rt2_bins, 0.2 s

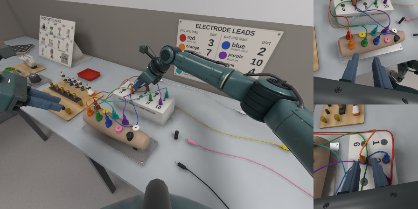R 631 85 135, 25 64 -73, 93 -36 0, 24. L 418 293 213, 38 -56 -74, -82 -57 1, 28. Base. Head 0 42. Camera 113 0 484, 74 0 -67, 0 -100 0

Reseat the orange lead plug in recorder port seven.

0 127 131 124 128 130 126 207 128 128 128 128 128 128 191 128 128 128 128 128
